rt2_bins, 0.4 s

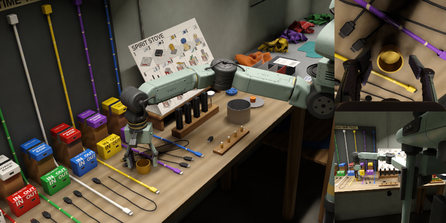R 638 504 898, 0 0 -100, -87 -49 1, 73. Base. Camera -184 1239 1703, 60 -64 -49, -76 -65 -8

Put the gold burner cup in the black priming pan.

0 128 128 126 128 128 128 166 128 128 128
